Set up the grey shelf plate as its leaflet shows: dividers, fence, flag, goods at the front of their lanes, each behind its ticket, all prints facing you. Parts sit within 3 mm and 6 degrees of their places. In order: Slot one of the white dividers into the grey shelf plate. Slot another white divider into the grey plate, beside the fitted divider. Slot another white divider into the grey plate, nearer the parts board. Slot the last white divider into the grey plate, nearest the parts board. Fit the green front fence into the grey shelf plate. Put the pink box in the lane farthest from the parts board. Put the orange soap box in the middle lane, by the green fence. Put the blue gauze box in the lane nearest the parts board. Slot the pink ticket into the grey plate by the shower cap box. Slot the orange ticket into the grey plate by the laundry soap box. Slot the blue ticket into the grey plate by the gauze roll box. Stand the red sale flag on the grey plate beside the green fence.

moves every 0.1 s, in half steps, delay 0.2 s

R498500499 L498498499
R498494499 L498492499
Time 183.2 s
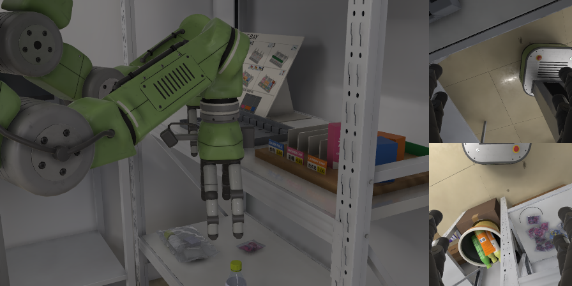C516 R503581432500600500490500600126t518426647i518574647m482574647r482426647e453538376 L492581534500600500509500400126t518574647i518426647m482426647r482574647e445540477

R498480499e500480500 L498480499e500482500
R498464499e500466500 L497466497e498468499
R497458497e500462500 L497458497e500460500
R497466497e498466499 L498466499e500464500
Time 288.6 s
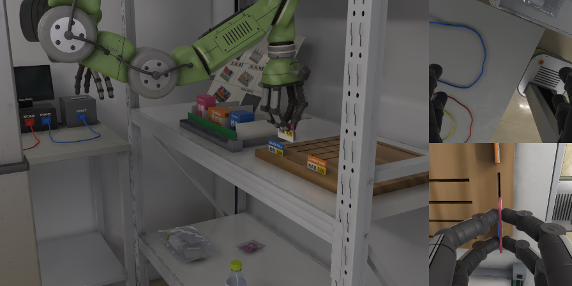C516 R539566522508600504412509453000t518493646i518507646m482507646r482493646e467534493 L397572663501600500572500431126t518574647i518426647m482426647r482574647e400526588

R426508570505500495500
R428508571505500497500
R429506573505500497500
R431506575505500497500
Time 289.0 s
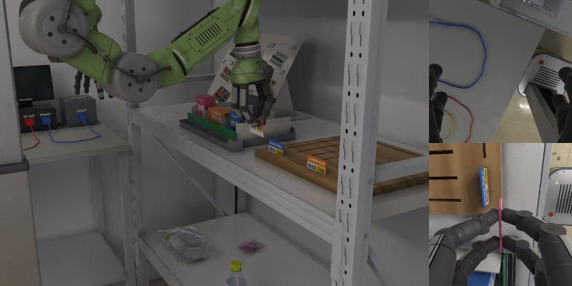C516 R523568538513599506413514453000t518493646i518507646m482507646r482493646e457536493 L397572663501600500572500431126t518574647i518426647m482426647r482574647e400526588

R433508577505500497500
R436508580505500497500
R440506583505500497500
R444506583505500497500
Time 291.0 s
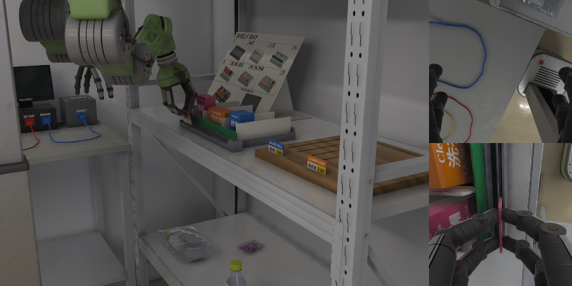C516 R477577609527595514416530455000t518493646i518507646m482507646r482493646e451533525 L397572663501600500572500431126t518574647i518426647m482426647r482574647e400526588

hold
hold
hold
R502500498502500502500
R504502499501498506500
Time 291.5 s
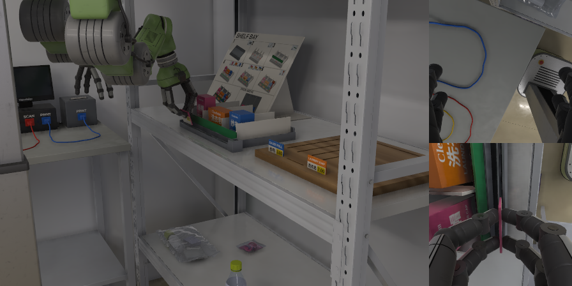C516 R477577609527595514416530455000t518493646i518507646m482507646r482493646e451533525 L397572664501600500572499431126t518574647i518426647m482426647r482574647e400526588

R504504499499498506500
R502508498
R500508498r500511495
R504506501
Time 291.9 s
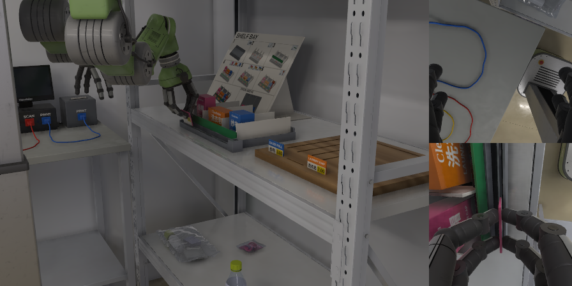C516 R478578609524596514415528455000t518493646i518507646m482507646r482493646e452532525 L397572663501600500572500431126t518574647i518426647m482426647r482574647e400526588

R506506501
R506508501
R508508501
R506508501
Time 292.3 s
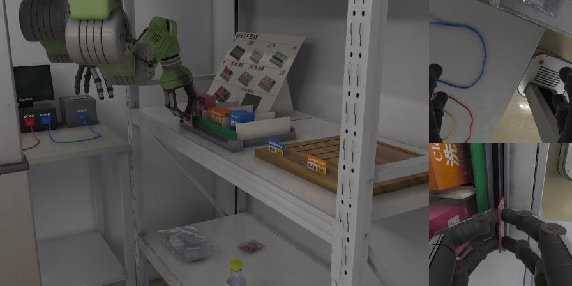C516 R479580610524596514415527454000t518493646i518507646m482507646r482493646e453533526 L397572663501600500572499431126t518574647i518426647m482426647r482574647e400526588

R502508498
hold
R500498498
Rt500509496m500490496
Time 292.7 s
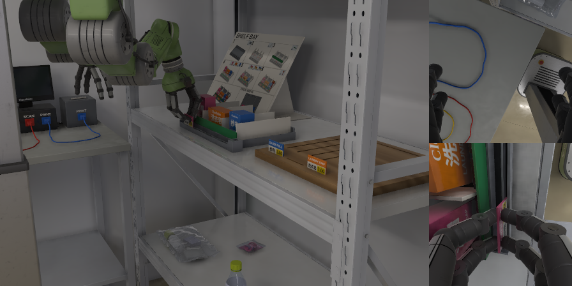C516 R480582611524596514415527454000t518493646i518507646m482507646r482492646e453533526 L397572663501600500572500431126t518574647i518426647m482426647r482574647e400526588

hold
hold
hold
hold
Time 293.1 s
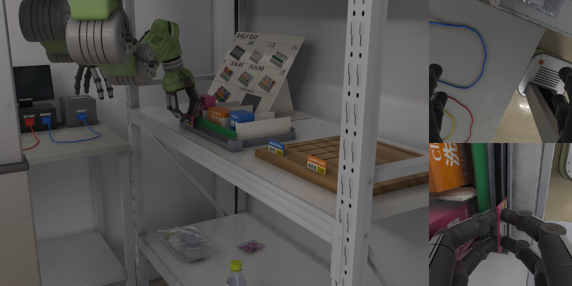C516 R480581611524596514415527454000t518493646i518507646m482507646r482492646e453533527 L397572664501600500572499431126t518574647i518426647m482426647r482574647e400526588

R501498496t500505498i500493497m500494498r500507497
R501496496t500501500i500499500m500499500r500501500
Rt500499500i500501500m500501500r500499500
R498496498t500499500i500501500m500502500r500499500
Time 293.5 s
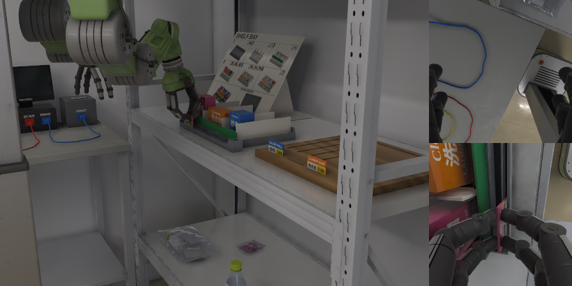C516 R480581610524596514415527454000t518492646i518507646m482507646r482492646e453533526 L397572663501600500572499431126t518574647i518426647m482426647r482574647e400526588

Rt500498499i500502499m500502499r500498499
R498498498i500502500m500502500
Ri500502500
Rt500499500r500498500
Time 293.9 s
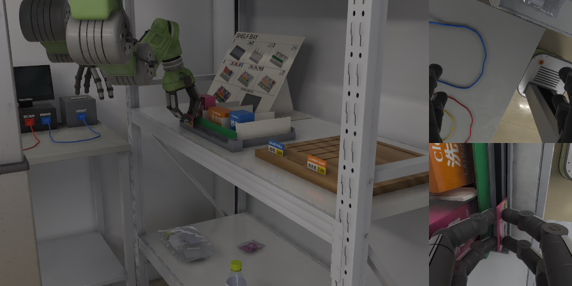C516 R480581610524596514415527454003t518490647i518509646m482509646r482490647e453533526 L397572664501600500572500431126t518574647i518426647m482426647r482574647e400526588

R498482498i500502500m500502500
R500462498t500498500i500503500m500503500r500498500
R501446496t500496500i500504500m500504500r500497500
R503436492
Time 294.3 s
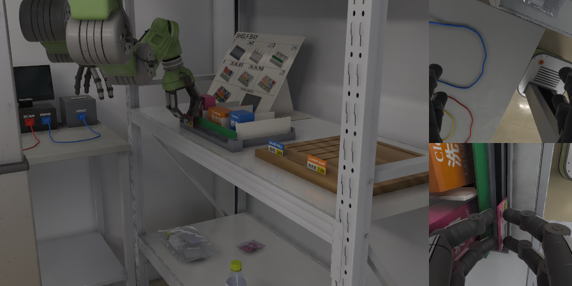C516 R480578611524596514415528454007t518489646i518511646m482511646r482488646e453532527 L397572664501600500572499431126t518574647i518426647m482426647r482574647e400526588

R513444476498500502500
R526464455496500501500
R541484435494500501500
R554494419494502501500
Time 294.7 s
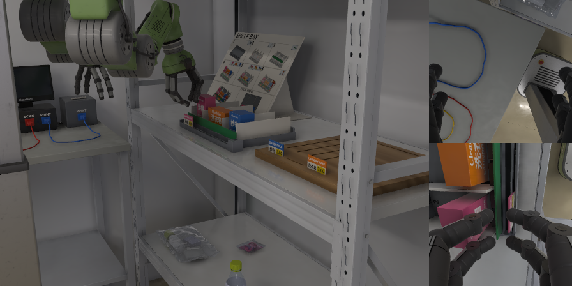C516 R482567607523596513415527454014t518485646i518515646m482514646r482485646e454528525 L397572664501600500572499431126t518574647i518426647m482426647r482574647e400526588

R557498409494502503500
R559500407492500503500
R559500407492500501500
R559500409492502501500
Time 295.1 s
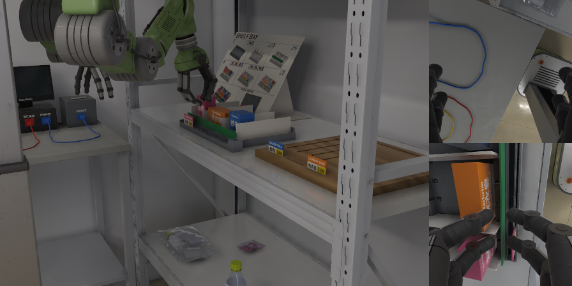C516 R492565592522597510415524454014t518485646i518515646m482514646r482485646e456530516 L397572663501600500572499431126t518574647i518426647m482426647r482574647e400526588

R559498409492502501500
R559498409492500501500
R559500407492500501500
R559500407492502501500
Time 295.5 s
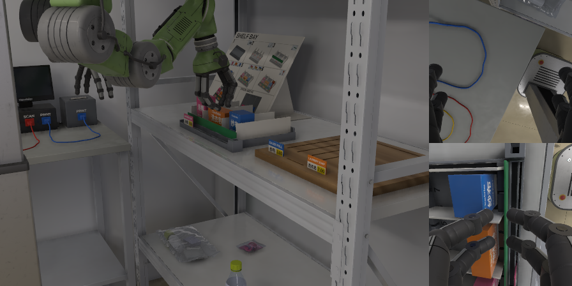C516 R505565573521598505414520453014t518485646i518515646m482514646r482485646e458531506 L397572664501600500572499431126t518574647i518426647m482426647r482574647e400526588

R559498407492502501500
R559498407492500501500e511510481 Le500498500
R559500407492500501500
R559500409492502501500
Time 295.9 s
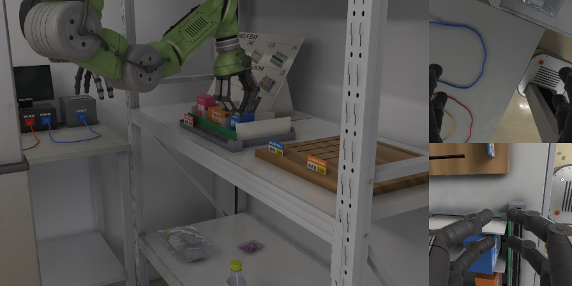C516 R518565553519598499414517452014t518485646i518515646m482514646r482485646e459532499 L397572663501600500572499431126t518574647i518426647m482426647r482574647e400526588

R559498409492502501500
R559498409492500501500
R559498407492500501500
R559498407492500499500
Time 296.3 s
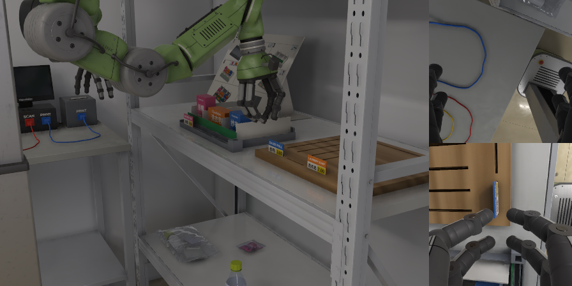C516 R533565531517598494413512452014t518485646i518515646m482514646r482485646e463533495 L397572663501600500572499431126t518574647i518426647m482426647r482574647e400526588

R559498409494500499500
R559500411492502501500
R551508420
R541518435494500499500
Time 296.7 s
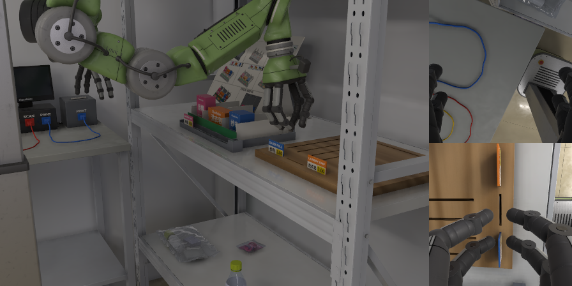C516 R545565513516598490413509451014t518485646i518515646m482514646r482485646e468534494 L397572663501600500572499431126t518574647i518426647m482426647r482574647e400526588

R526528459
R511536481
R503526496
hold
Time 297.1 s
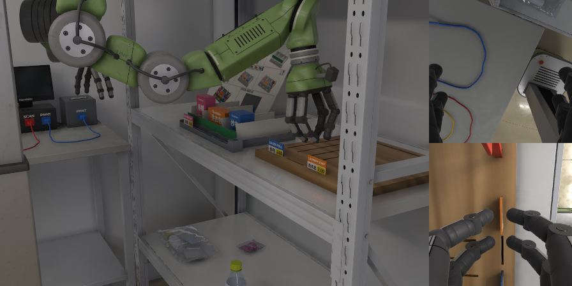C516 R554570499515598486413507451014t518485646i518515646m482514646r482485646e474537491 L397572663501600500572500431126t518574647i518426647m482426647r482574647e400526588

R498500500
hold
hold
hold
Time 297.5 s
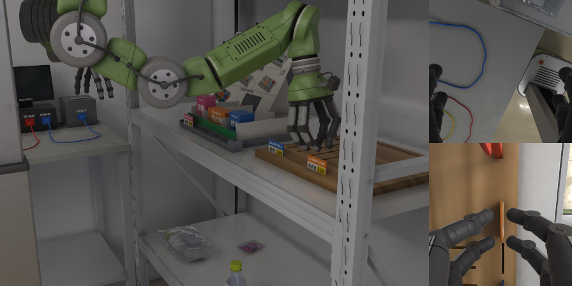C516 R554573499516598486413507451014t518485646i518515646m482514646r482485646e474538491 L397572663501600500572500431126t518574647i518426647m482426647r482574647e400526588

R498516500498500500500
R500532500
R500538502
R498532500t500502500i500498500m500499500r500502500
R498520498t500504500i500496500m500496500r500504500
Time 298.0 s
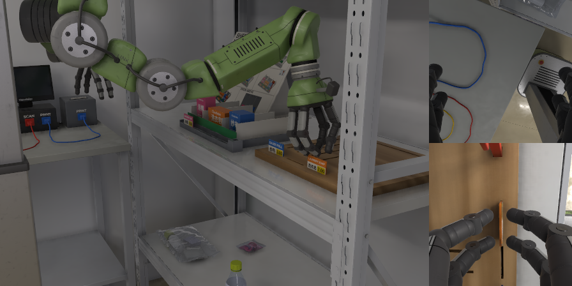C516 R555577499516598485413506451014t518485646i518515646m482514646r482485646e473540492 L397572663501600500572500431126t518574647i518426647m482426647r482574647e400526588

R498508498r500504500
Rt500504500i500496500m500496500r500504500
Rt500504500i500496500m500496500r500504500
Rt500504500i500496500m500496500r500504500
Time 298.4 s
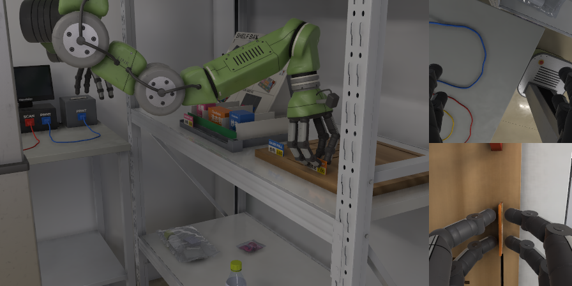C516 R555581499516598485413506451007t518489646i518512646m482511646r482489646e472541491 L397572663501600500572500431126t518574647i518426647m482426647r482574647e400526588

Rt500504500i500496500m500496500r500505500
Rt500499500i500499500m500501500r500501500
Rt500502499i500495498m500495498r500505498
R498496500500502500500t500506497i500490495m500490495r500510495
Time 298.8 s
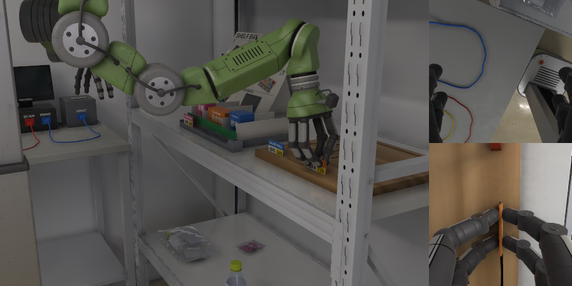C516 R554581499516598485413507451001t518492647i518509647m482509647r482492647e472541491 L397572663501600500572500431126t518574647i518426647m482426647r482574647e400526588

R498480500t500509496i500487494m500487494r500512494
R498462500r500512494
R496450501502500498500i500489495
R491448509
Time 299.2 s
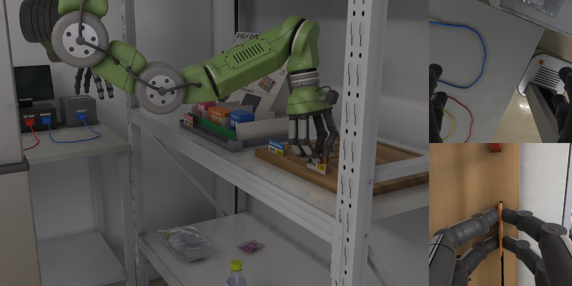C516 R554578499516597484412507452000t518493646i518507646m482507646r482493646e473541491 L397572663501600500572500431126t518574647i518426647m482426647r482574647e400526588

R476464529502500498500
R461482551503500496500
R446490569503500496500e464504511
R438490580503500496500e462502511
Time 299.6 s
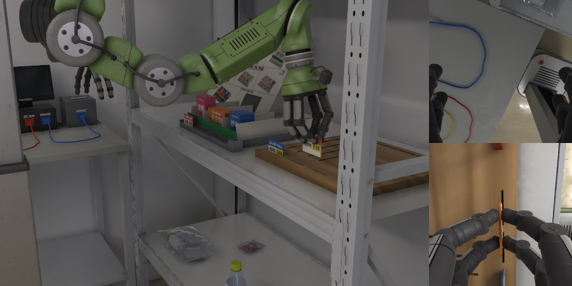C516 R550569506518597486413510452000t518493646i518507646m482507646r482493646e470537493 L397572663501600500572500431126t518574647i518426647m482426647r482574647e400526588

R436490584503500494500e464500509
R436492584503502494500
R436494584505502497500
R438494584505500497500
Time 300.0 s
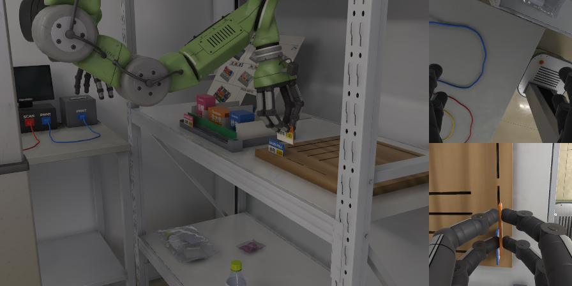C516 R538567522522597487413514452000t518493646i518507646m482507646r482493646e464537494 L397572663501600500572500431126t518574647i518426647m482426647r482574647e400526588

R438492582505500495500
R436492582505500495500
R436492584505500497500
R436492584505500497500
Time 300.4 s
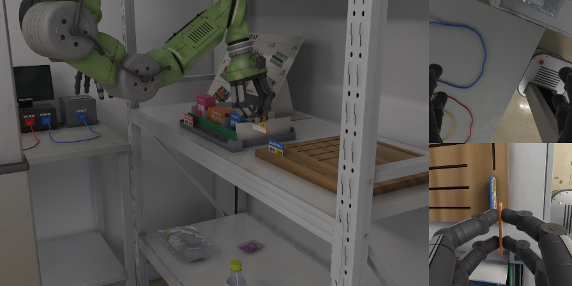C516 R525566540526596489414519453000t518493646i518507646m482507646r482493646e458536496 L397572663501600500572500431126t518574647i518426647m482426647r482574647e400526588

R436492584505500495500
R436492584505500495500
R438490582505500497500
R438490582505500497500
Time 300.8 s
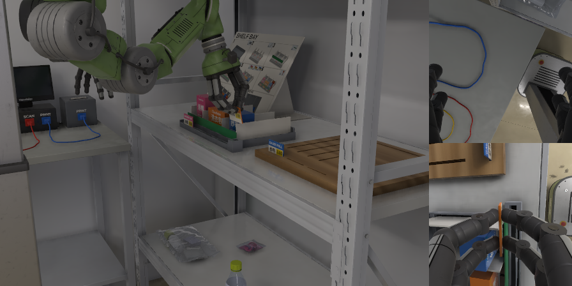C516 R511564559530595492414523454000t518493646i518507646m482507646r482493646e456533501 L397572663501600500572500431126t518574647i518426647m482426647r482574647e400526588

R436492582505500495500
R439494578505500495500
R448508568505500497500e492500545 Le500498500
R461524551
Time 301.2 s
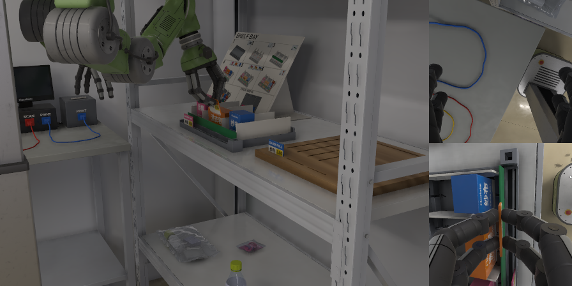C516 R497563578534594493415528455000t518493646i518507646m482507646r482493646e455529510 L397572664501600500572500431126t518574647i518426647m482426647r482574647e400526588

R476546529502500498500
R490558511
R496556499
R499542496502498500500
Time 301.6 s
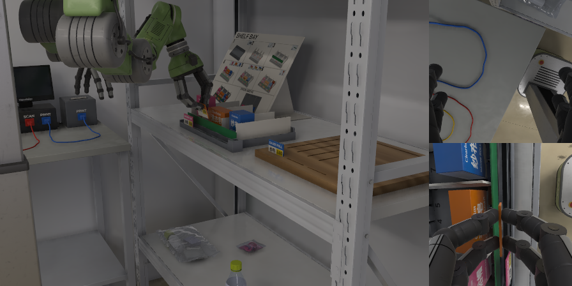C516 R490572588536593494416530455000t518493646i518507646m482507646r482493646e453532518 L397572664501600500572500431126t518574647i518426647m482426647r482574647e400526588

R501524496
hold
hold
hold
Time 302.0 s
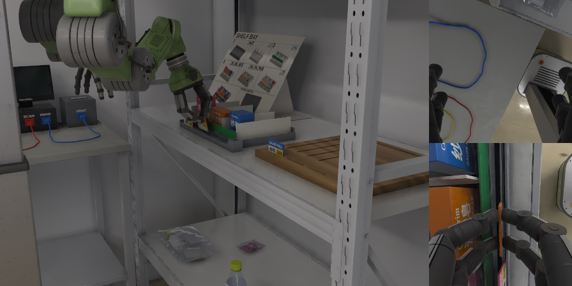C516 R490578588536593495416530455000t518493646i518507646m482507646r482493646e453535517 L397572663501600500572500431126t518574647i518426647m482426647r482574647e400526588

hold
R499502494501500504500
R499504494501502506500
R499506494
R498506498
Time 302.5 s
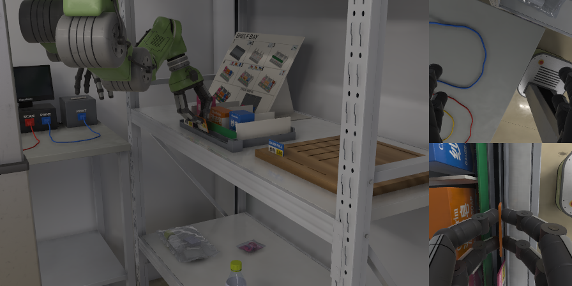C516 R490578588534594495415529455000t518493646i518507646m482507646r482493646e453535516 L397572664501600500572499431126t518574647i518426647m482426647r482574647e400526588

R502508500
R504508501
R506506501
R508506501
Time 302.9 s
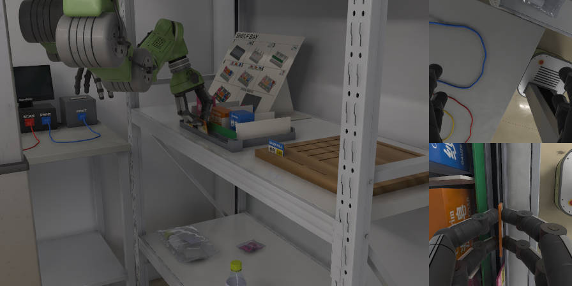C516 R490580588533594495415528456000t518493646i518507646m482508646r482493646e453535517 L397572663501600500572500431126t518574647i518426647m482426647r482574647e400526588

R506508501
R504508499
R502508498t500509496i500490496r500510496
hold
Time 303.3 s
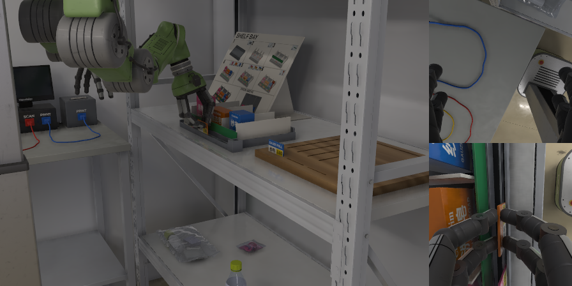C516 R491582589533594495415528455000t518492646i518506645m482508646r482494646e454535517 L397572663501600500572500431126t518574647i518426647m482426647r482574647e400526588

R500498498
hold
R502500498
hold
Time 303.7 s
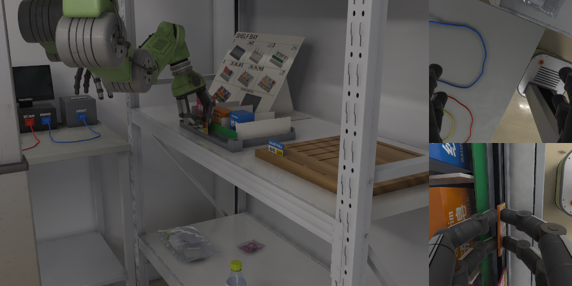C516 R491582589534594495415528455000t518492646i518507646m482508646r482493646e454535517 L397572663501600500572499431126t518574647i518426647m482426647r482574647e400526588

hold
hold
R503498496t500505498i500495498m500493498r500506498
R501496496t500501500i500499500m500499500r500501500
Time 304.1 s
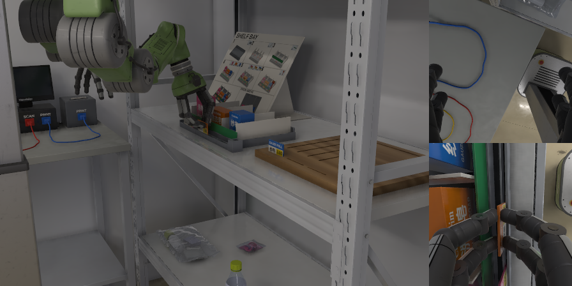C516 R491582589534594495415528455000t518492646i518507646m482508646r482494646e454535517 L397572663501600500572499431126t518574647i518426647m482426647r482574647e400526588

Rt500499500i500501500m500501500r500499500
Rt500499500i500501500m500501500r500499500
Rt500498499i500502499m500502499r500498499
hold
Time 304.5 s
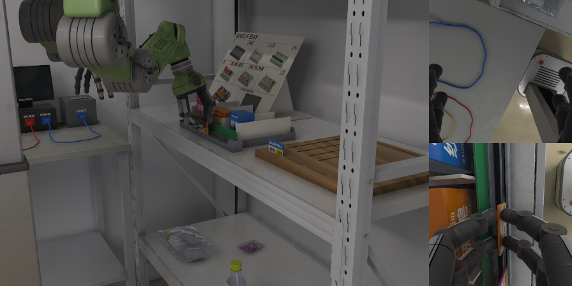C516 R491581588533594495415528456002t518490647i518508646m482510646r482493647e454535517 L397572664501600500572500431126t518574647i518426647m482426647r482574647e400526588

R500496498r500497500
R500480498i500501500
R500464498t500497500i500504500m500503500r500494500
R501458494500498502500i500504501m500503501r500495500
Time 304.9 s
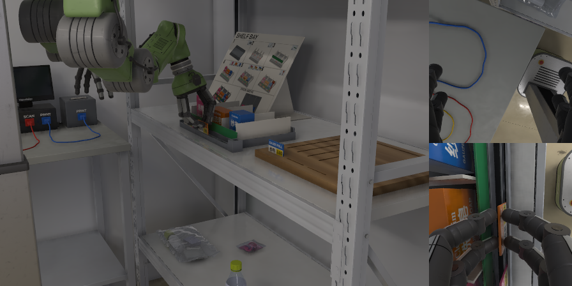C516 R492581588534594495415528456005t518489646i518509645m482511646r482491646e454535517 L397572664501600500572499431126t518574647i518426647m482426647r482574647e400526588

R502462486i500504501
R510476469501500504500t500498501m500502501
R523488449503500506500i500502501
R535496426501498508500
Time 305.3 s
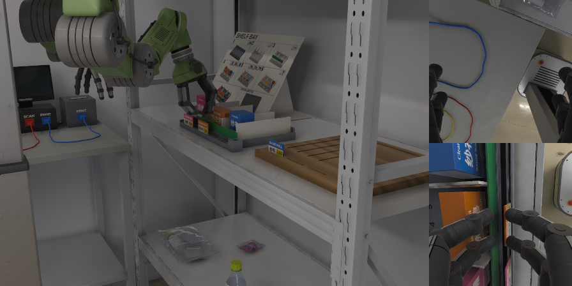C516 R492572587533594496415527455011t518486646i518513646m482514646r482486646e454532517 L397572664501600500572499431126t518574647i518426647m482426647r482574647e400525588

R541496411501498510500
R545496407503498510500
R549496408503498510500
R557496411503498510500
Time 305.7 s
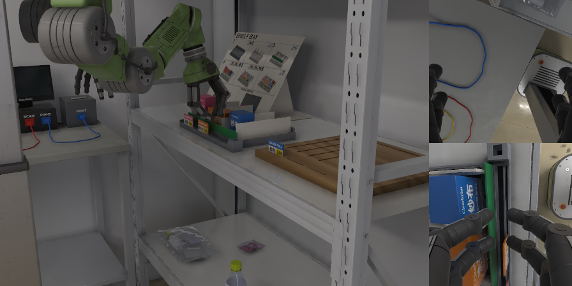C516 R500571571526597498414522454014t518485647i518515647m482515647r482486646e455534506 L397572663501600500572499431126t518574647i518426647m482426647r482574647e400525588

R562496416501500510500
R567498423501500510500
R573498427503498510500
R578500430503498510500
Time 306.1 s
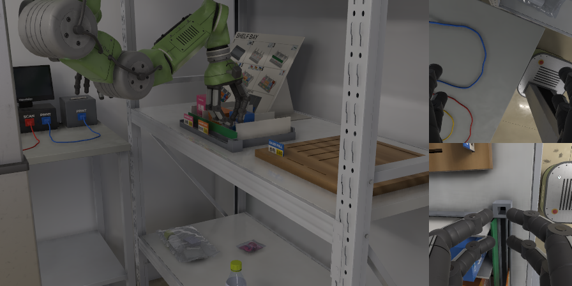C516 R513571552517598500413516454014t518485647i518515647m482515647r482486646e455535496 L397572663501600500572499431126t518574647i518426647m482426647r482574647e400525588

R578500432501498510500
R571498441501498508500
R560500450501498506500
R539508467501500504500
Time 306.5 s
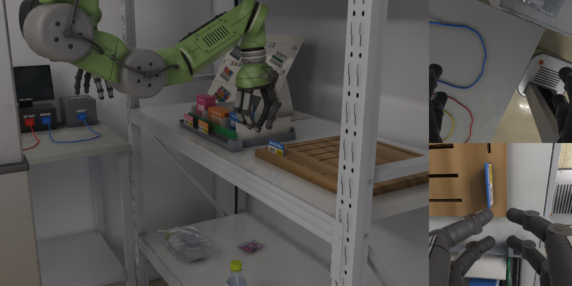C516 R531571536508600503412508452014t518485647i518515647m482515647r482486646e464533496 L397572663501600500572499431126t518574647i518426647m482426647r482574647e400526588

R519516482
R505510493
R501502496
hold
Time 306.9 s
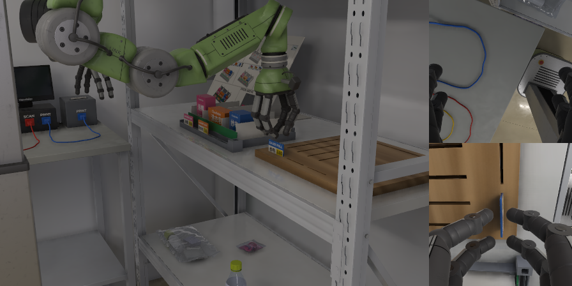C516 R537573532505600504412506452014t518485647i518515647m482515647r482486646e468533496 L397572663501600500572500431126t518574647i518426647m482426647r482574647e400526588

hold
R498514502
R498530502
R498534500
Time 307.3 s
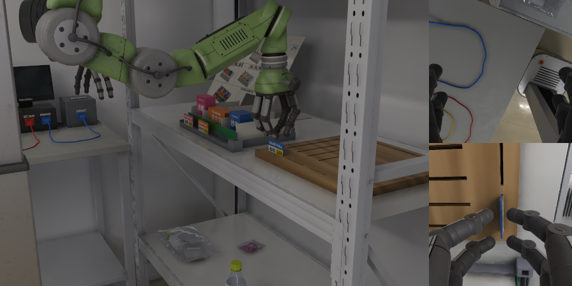C516 R537574532506600503412507452014t518485647i518515647m482515647r482486646e468534496 L397572663501600500572500431126t518574647i518426647m482426647r482574647e400526588

R498528500t500504500i500497500m500497500r500502501e498522500 Le500498500
R498518498t500506500i500494500m500495500r500504501
R498506498t500506500m500495500r500505500
R500500498t500506500i500494500m500495500r500506500
